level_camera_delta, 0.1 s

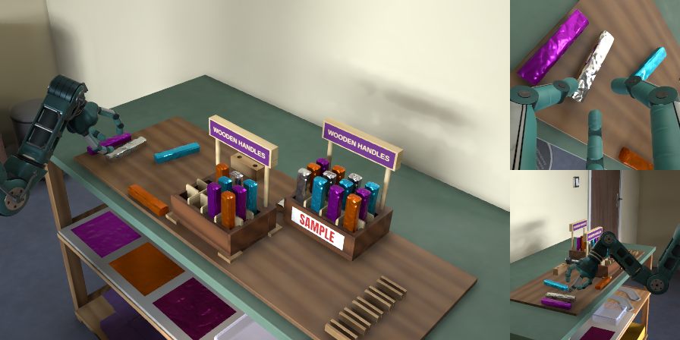R -377 748 1292, 45 80 40, 81 -19 -55, 46, tips 0 -32 152, 27 15 152, -27 16 153. Base. Camera 834, 1 55 84, 100 -2 0

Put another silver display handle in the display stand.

R494503494505476483500t500501500i500500500m500500500 B500500500
